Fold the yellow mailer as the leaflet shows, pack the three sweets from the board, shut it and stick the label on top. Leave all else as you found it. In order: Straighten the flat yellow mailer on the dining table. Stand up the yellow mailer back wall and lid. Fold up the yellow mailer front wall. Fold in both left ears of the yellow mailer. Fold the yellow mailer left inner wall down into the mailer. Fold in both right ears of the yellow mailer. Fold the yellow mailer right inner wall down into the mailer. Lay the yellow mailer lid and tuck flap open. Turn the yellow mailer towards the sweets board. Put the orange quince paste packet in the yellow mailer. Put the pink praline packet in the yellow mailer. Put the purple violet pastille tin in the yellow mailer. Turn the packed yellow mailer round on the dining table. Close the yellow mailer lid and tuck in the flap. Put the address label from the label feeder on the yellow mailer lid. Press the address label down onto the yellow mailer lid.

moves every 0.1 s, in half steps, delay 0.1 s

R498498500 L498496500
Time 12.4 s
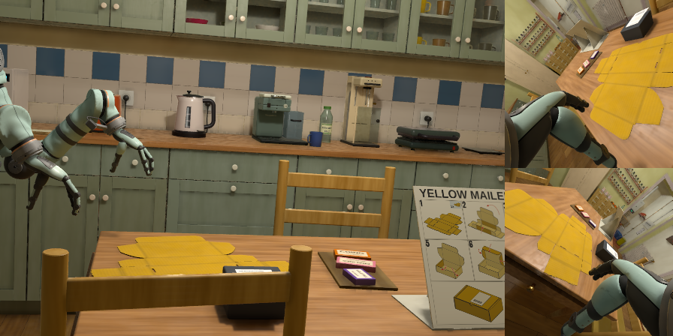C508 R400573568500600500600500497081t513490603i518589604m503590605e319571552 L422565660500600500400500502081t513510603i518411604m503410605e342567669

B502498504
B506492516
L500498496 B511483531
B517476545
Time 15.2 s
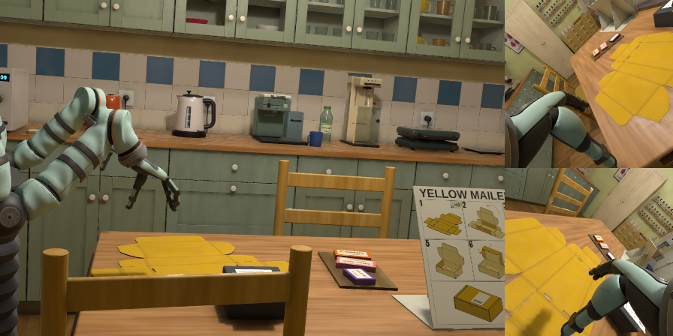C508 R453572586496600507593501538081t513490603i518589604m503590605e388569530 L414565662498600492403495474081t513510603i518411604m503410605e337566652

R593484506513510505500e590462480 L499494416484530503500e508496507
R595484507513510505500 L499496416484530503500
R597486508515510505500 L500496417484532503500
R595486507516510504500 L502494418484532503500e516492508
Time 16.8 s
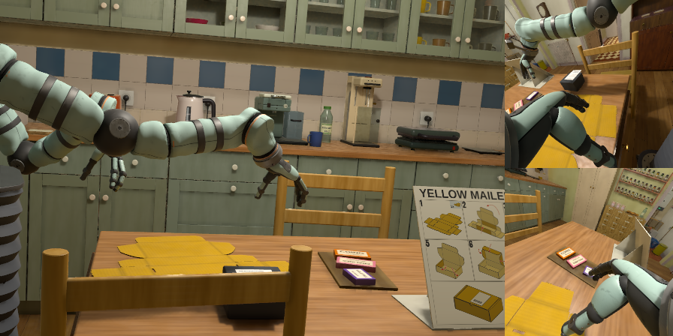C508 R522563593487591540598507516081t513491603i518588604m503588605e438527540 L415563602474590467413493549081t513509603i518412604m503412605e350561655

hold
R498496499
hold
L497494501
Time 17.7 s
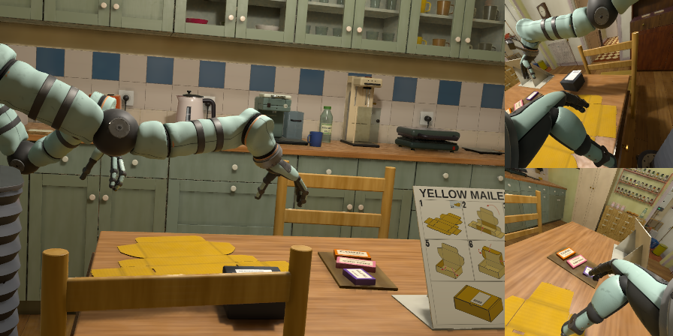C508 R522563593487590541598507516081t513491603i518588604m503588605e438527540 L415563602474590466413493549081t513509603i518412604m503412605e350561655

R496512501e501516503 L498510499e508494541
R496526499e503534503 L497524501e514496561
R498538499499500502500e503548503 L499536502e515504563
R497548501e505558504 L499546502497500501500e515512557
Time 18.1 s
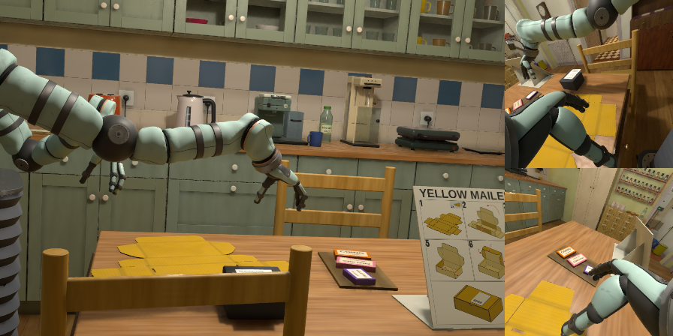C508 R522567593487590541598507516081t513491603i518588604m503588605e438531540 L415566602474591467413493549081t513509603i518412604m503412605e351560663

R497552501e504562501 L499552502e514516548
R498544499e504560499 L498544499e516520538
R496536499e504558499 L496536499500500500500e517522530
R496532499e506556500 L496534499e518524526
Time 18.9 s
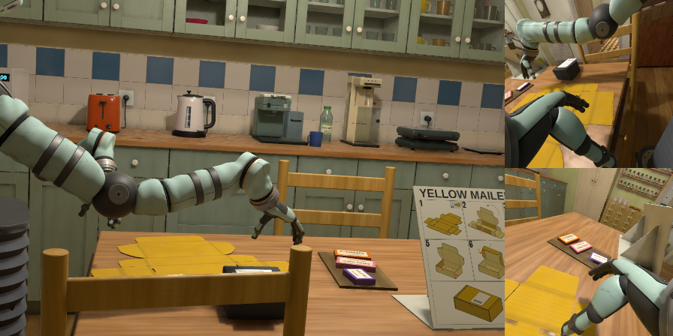C508 R522588593486590540598508516081t513491603i518588604m503588605e439559539 L415587602473590466413492549081t513509603i518412604m503412605e358569679

R496530499e508556501 L498532499e521524523
R498530499e508556501 L498534499e523522525
R497528501e510558502 L497532501e526518529
R497520501e512558502 L497524501e532514529
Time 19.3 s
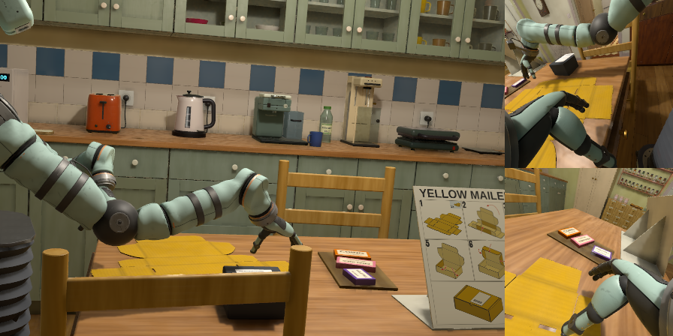C508 R522597593486590540598508516081t513491603i518588604m503588605e440573539 L415595602473590466413492549081t513509603i518412604m503412605e363574685

R498506499501500498500e509538503 L498510499501500498500e527498525
R496494499 Le516484514
R494490498
hold
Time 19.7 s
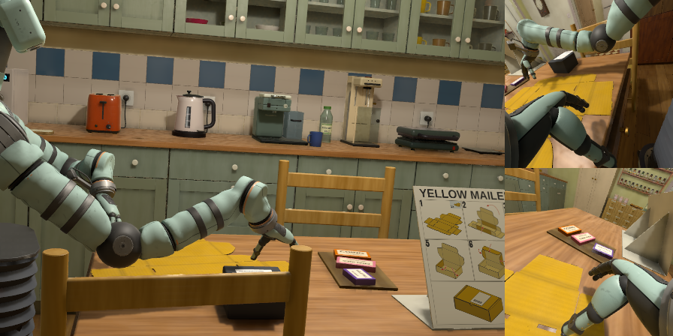C508 R522599594487591541598507516081t513491603i518588604m503588605e442582539 L415599602474591466413493549081t513509603i518412604m503412605e369574690

hold
hold
hold
R498498499e511490481
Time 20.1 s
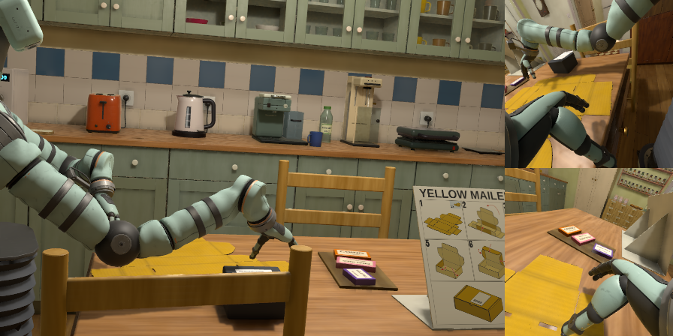C508 R522599593487590541598507516081t513491603i518588604m503588605e442582539 L415599602474590466413493549081t513509603i518412604m503412605e368574690

Re518484464
Re516484468
hold
hold
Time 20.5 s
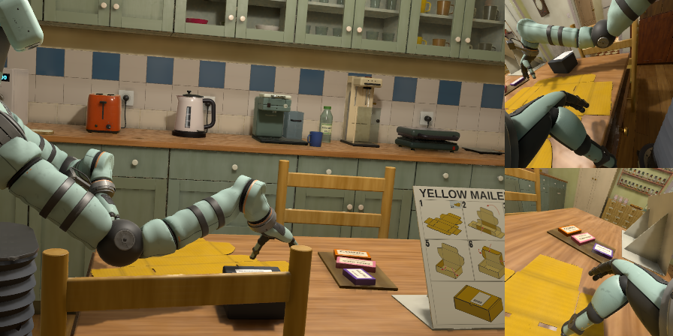C508 R522599593487591540598507516081t513491603i518588604m503588605e444579533 L415599602474590466413493549081t513509603i518412604m503412605e368574690

hold
R497520503500496500500 L499520504500506500500
R499540504502492501500 L502540507500510500500
R499538504502490501500 L504540508500510500500
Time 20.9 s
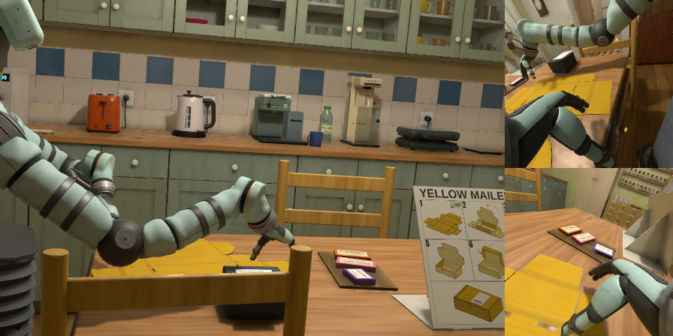C508 R522601594487591540598507517081t513491603i518588604m503588605e444580533 L415601603473590467414493551081t513509603i518412604m503412605e368575690

R499528504500492500500 L502530505500508500500
R499520502 L499522504500506500500
R497514501500496500500 L499516504501504498500
R497506501
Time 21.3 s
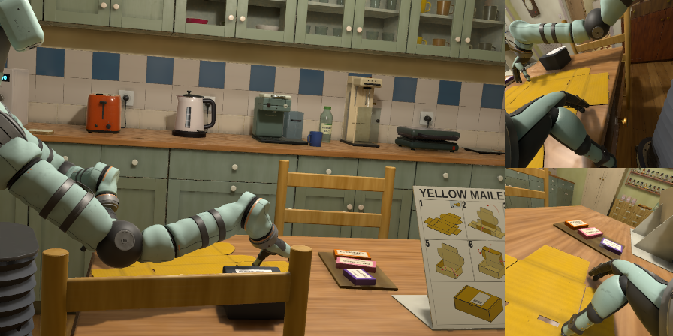C508 R522609594484590540597507523081t513491603i518588604m503588605e443580534 L416609604471590468418493556081t513509603i518412604m503412605e365578689

R498504499
L500502500
hold
hold
hold
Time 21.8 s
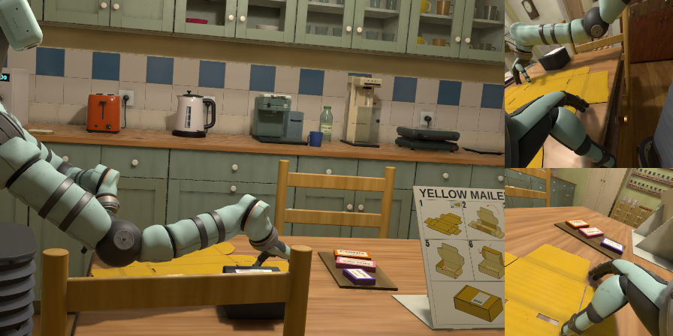C508 R522609594484590540597506524081t513491603i518588604m504588605e443580534 L416609604472591469418494557081t513509603i518412604m504412605e365578689

Lm498500501
Rm499500501 L498500499501500503500
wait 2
L500502500
R496504500 Lm498500500
R490502505 L508502496
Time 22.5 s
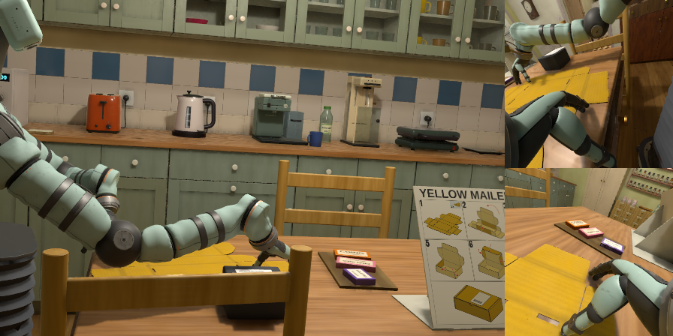C508 R522609594484590540597506524081t513491603i518588604m504588605e443580534 L416609604472591469418494557081t513509603i518412604m504412605e365578689

R484502509 L515500493
R481500510m499498501 L520500492m497497500
R479500509 L519498494
R482500504499496502500m499496501 L506498500501494503500m498496500
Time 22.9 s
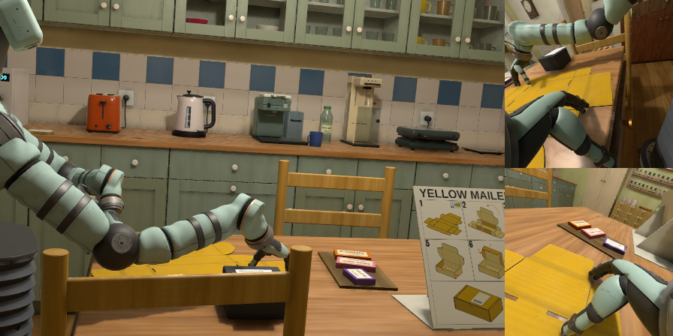C508 R519609596484590540597506524081t513491603i518588604m503591605e442582533 L419609603471590469418494557081t513509603i518412604m503414605e367578688

R485500499499492502500 L495500509500488500500m498496500
R484500496499490502500m500495501 L485500518500486500500
R481500495499490502500m500494501 L480498527501486503500
R476500495501490503500 L477498539501486503500
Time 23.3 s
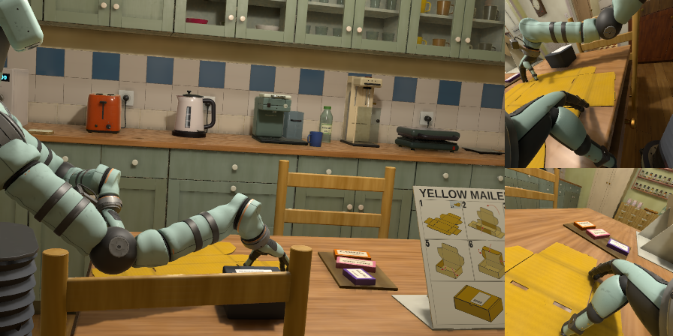C508 R516609596482591539595506529081t513491603i518588604m503591605e441583532 L418609606474590466414494550081t513509603i518412604m503409605e365578689

R473500492501492503500m500493500 L475500546502486501500m499501500
R470500489499492502500 L473500550502484501500m499501500
R468498488499490502500m499493501 L477500551499484502500m499502500
R468498488499490502500m500494501 L481500553499486502500
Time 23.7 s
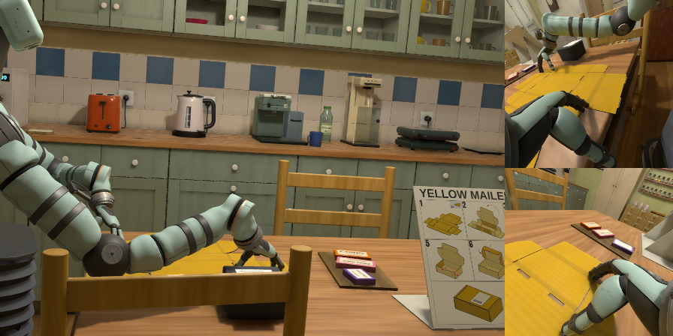C508 R511609594480590538593506536081t513491603i518588604m503589605e439586529 L413609616478590464409494540081t513509603i518412604m503412605e355576695

R469498486499490502500m500494501 L481500553502486501500m499500500
R468500484499490502500 L483500553502486501500e450484520
R464500482499490502500 L484498554501486503500e451482518
R462500482499490502500m500495501 L488500555501484503500m500498500
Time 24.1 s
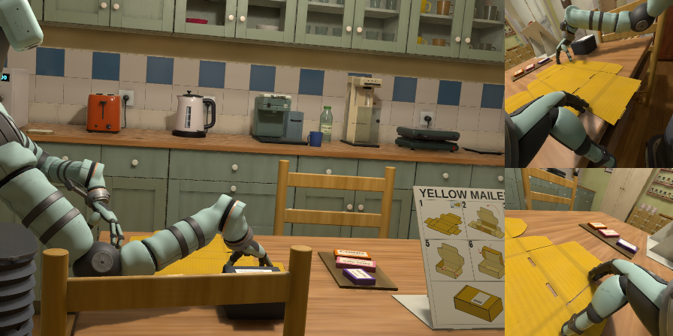C508 R504609591477590536590506542081t513491603i518588604m503587605e436589524 L410609627481590461405494531081t513509603i518412604m503413605e343573701

R463500480499492502500 L493500555500484500500
R461500479499492502500 L495500554500486500500
R459500478499490502500 L499498555501486503500
R457500478499490502500 L503498555501486503500m499497500
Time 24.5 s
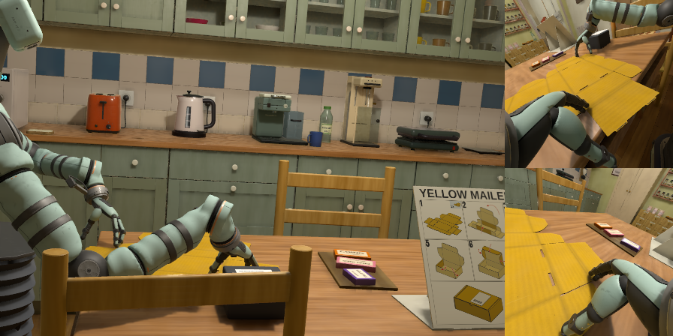C508 R496609587475591534588506548081t513491603i518588604m503587605e432592518 L408609639486590460402494520081t513509603i518412604m504414605e332567705

R457500478501490503500m501496501 L507500551500486500500
R457502478501490503500 L512500549500484500500m499496500
R457502478499490502500 L516500549502484501500
R457500478499490502500m500498500 L521500546502486501500
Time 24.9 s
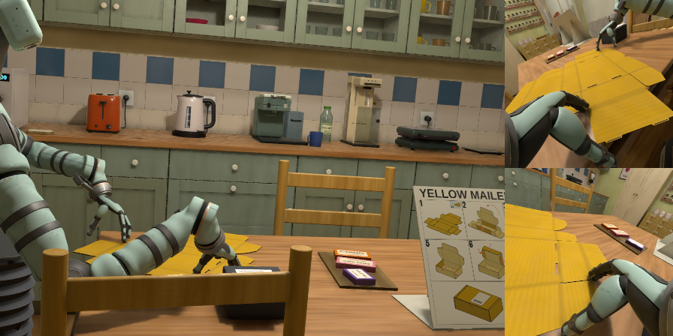C508 R487609582473590533584506554081t513491603i518588604m504587605e427594511 L411609651490590458401493509081t513509603i518412604m504413606e327562707

R458500480499490504500 L527500544500486500500m498497499
R458500480499490504500 L532500541499486502500m498496499
R460500481499490502500m500498501 L537500537501486503500
R460500481499490502500 L543498535502484501500
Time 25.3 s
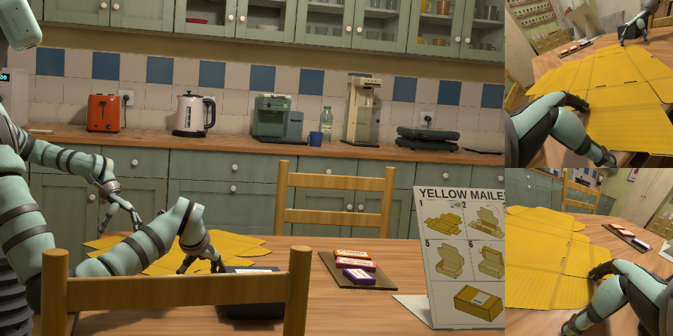C508 R478609577470590531580506560081t513491603i518588604m504587605e422595504 L417609661494590457400493499081t513509603i518412604m504413605e328560707

R461500484499490502500 L546500532500484500500
R462500486499490502500 L552500528500486500500
R462500486499490502500e482504485 L556500523500486500500
R464500487499490502500e481506487 L559500520500486500500
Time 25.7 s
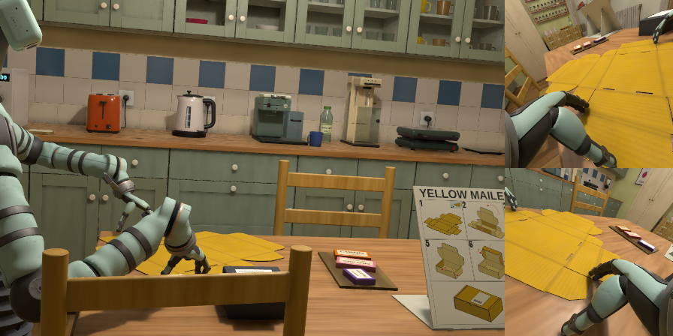C508 R469609574469591528576506565081t513491603i518588604m503588605e418596498 L428609668499590457401493488081t513509603i518412604m503412605e334562707

R466500489499490502500 L562500516502486501500
R471500492499490502500 L560500511502486501500
R477500494501490503500m501498500 L551500506500486500500m500497500
R482500496499490502500 L540500502500486500500
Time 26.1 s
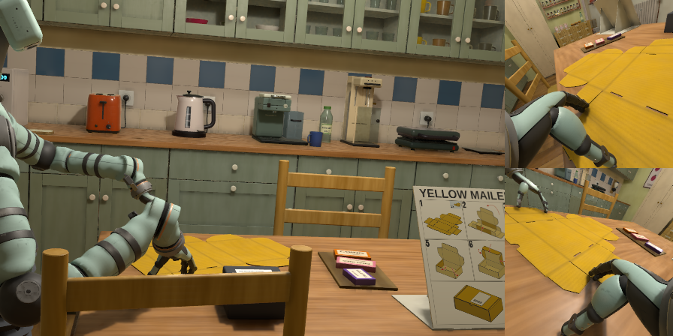C508 R463609571467591526571506570081t513491603i518588604m503587606e414596495 L441609671504590458403493477081t513509603i518412604m503412605e344565704

R488500498499492502500 L530498498500486500500
R494500498499494502500m500499500 L516498497500490500500
R497498497
R497490490 Lm500499500
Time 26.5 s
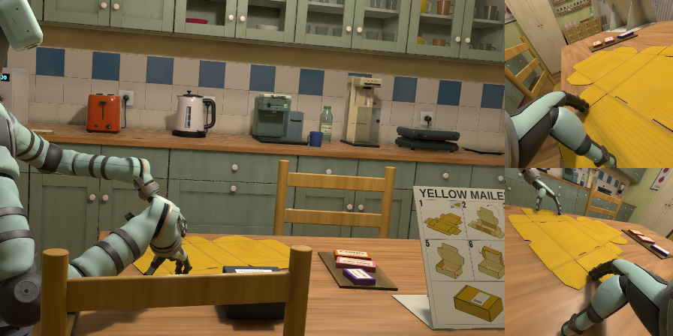C508 R461609571465590524567506574081t513491603i518588604m504587605e413596493 L447609672507590458405493469081t513509603i518412604m503410605e350567702

R497480484m499499500 L499498497
R502468488m499501500
R511462498500502500500 Lm500500501
R527470512500506500500e532490518 Lm500501501
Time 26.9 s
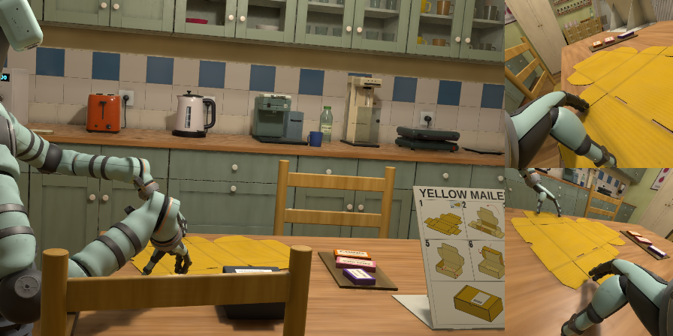C508 R461604568465590524567507574081t513491603i518588604m504587605e415593491 L447609671507590458405493469081t513509603i518412604m503410605e350567702

R544482525500510500500m500501500e536498537
R560492539500516500500e542500549 Lm500502500
R573500550500522500500e546500562
R580502555500524500500e545498570
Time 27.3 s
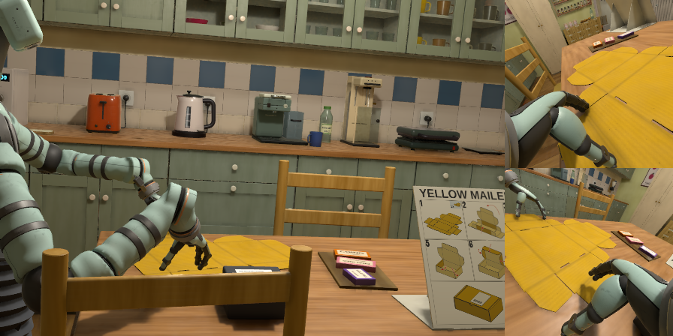C508 R473602575467590527574507567081t513491603i518588604m503588605e423592497 L447609671507590458405493469081t513509603i518412604m503410605e350567702

R583502554501524498500e541494575 Lm500502500
R580502555501524498500e537490573 Lm500502500
R575502551501522498500e536486571 Lm500503500
R548500532499514497500
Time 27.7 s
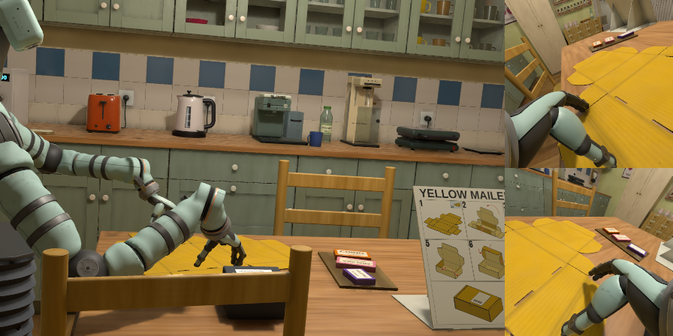C508 R491603588471590533584508553081t513491603i518588604m503588605e433590512 L447609671507590458405493469081t513509603i518412604m504411605e350567702

R517498513 L498498499
hold
R498496499501502498500
hold
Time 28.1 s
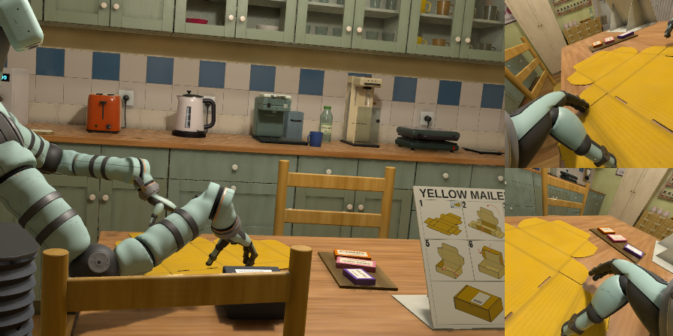C508 R496603591473590534587507549081t513491603i518588604m503588605e436588518 L447609671507590458405493469081t513509603i518412604m504413605e350567702

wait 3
Lm499500501
R499494497
hold
hold
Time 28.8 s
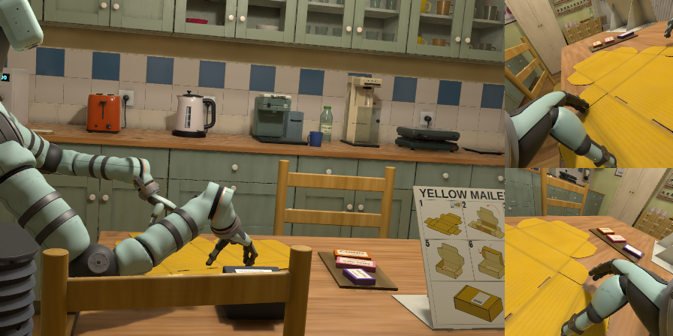C508 R496603591474590534587507549081t513491603i518588604m503588605e436588518 L447609671507590458405493469081t513509603i518412604m504413606e350567702

R498498499
hold
Lm499499500e504520489
Le502552471
Le502574454
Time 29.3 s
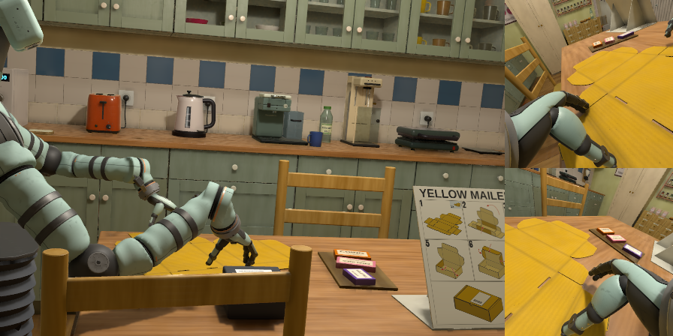C508 R496603591474590534587507549081t513491603i518588604m503588605e436588518 L447609671507590458405493469081t513509603i518412604m503413606e349569702

L499500497e506580443
Lm500499499e512578434
Le519574426
L498498499e525566420
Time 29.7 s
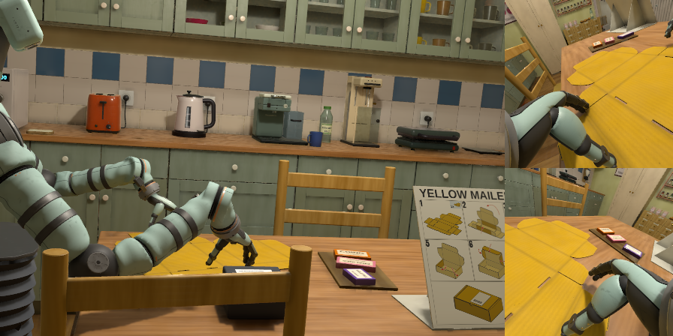C508 R496603591474590534587507549081t513491603i518588604m503588605e436588518 L447609671507590458405493469081t513509603i518412604m503412605e350585690

Le532556414
Le534546412
L499498497e526524441
Le513506477
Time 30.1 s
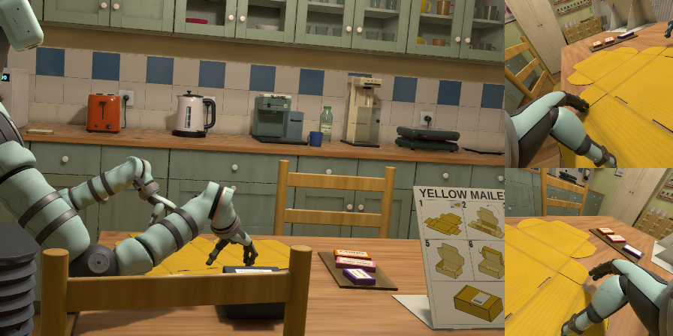C508 R496603591474590534587507549081t513491603i518588604m503588605e436588518 L447609671507590457405493469081t513509603i518412604m503412605e355598672

hold
hold
Lm500501501
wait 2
R500518500
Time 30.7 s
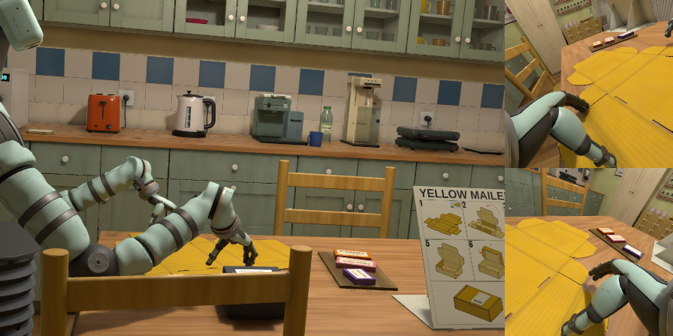C508 R496603591474590534587507549081t513491603i518588604m503588605e436588518 L447609671507590458405493469081t513509603i518412604m504412605e356599669

R501538503 L497498501
R494530504
R486512503 L496498500
R480502503 L496498500
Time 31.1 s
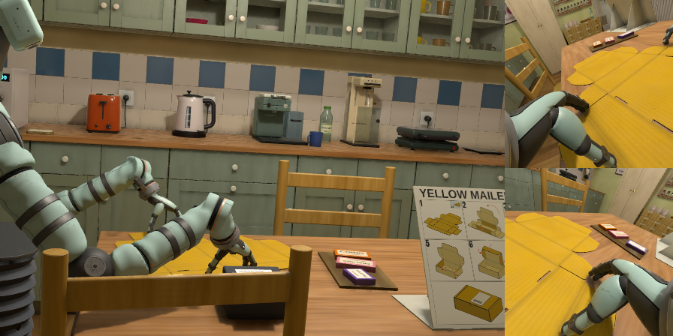C508 R495609591474590534587507549081t513491603i518588604m503588605e434590519 L447609672507590458405493469081t513509603i518412604m504412605e356599669

R478500502
R482498502500500500500 Lm499501500
hold
R496498500m500498500
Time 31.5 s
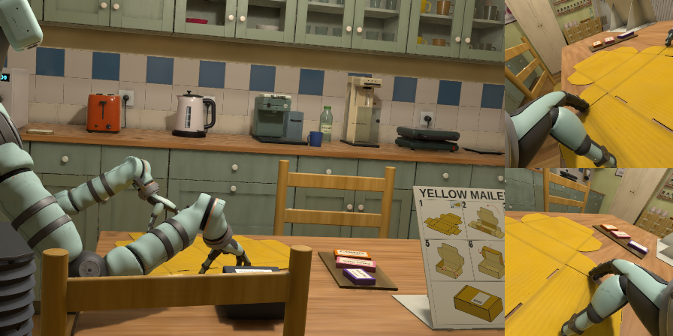C508 R492609592474590534587506549081t513491603i518588604m504589605e431592518 L447609672507590458405493469081t513509603i518412604m504412605e356599669

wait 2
Rm499498501
R498498499 Lm498501500 B496505495
B488514487
B480523479
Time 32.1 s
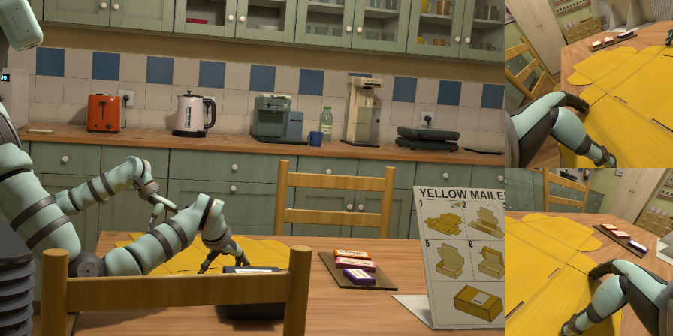C508 R491609591474590535587506548081t513491603i518588604m505591605e430592518 L447609671507591458405493470081t513509603i518412604m503412605e355599670

Rm498494501 B473531471
Rm498493501 Lm500503501 B468538465
B464544460
Rm499495501 B461547457
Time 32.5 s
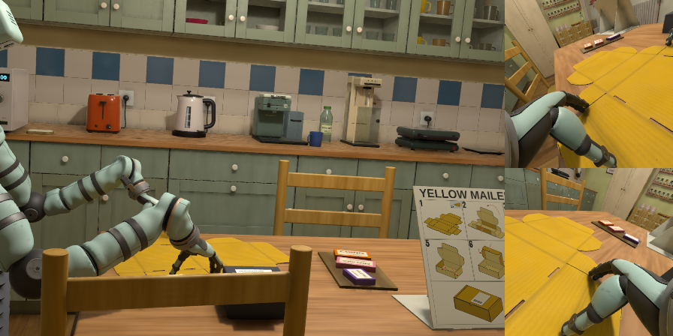C508 R474609584478590537592506539081t513491603i518588604m503588605e409592517 L437609669503591458402493479081t513509603i518412604m503412605e348599675

Lm500502500 B460548456
Rm499497501 B461547458
B464544461
B469538465
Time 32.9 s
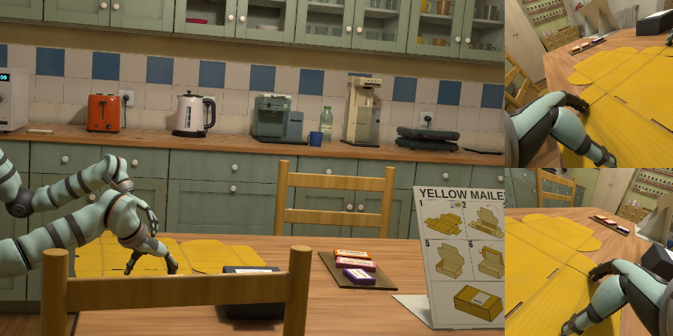C508 R449609579483590539596506527081t513491603i518588604m503586606e377592520 L425609667497590457401493492081t513509603i518412604m503413605e337599685

Rm499500500 Lm501500500 B474531471
Lm501499500 B481522479
Rm500501500 B489513487
hold
